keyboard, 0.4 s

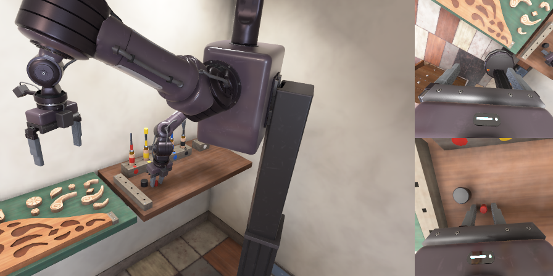R -166 748 1052, -16 97 17, 71 0 70, 34. L -350 366 622, 0 100 0, 36 0 93, 110. Base. Camera 765, 4 43 90, 100 -9 0

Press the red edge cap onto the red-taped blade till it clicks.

R> x28
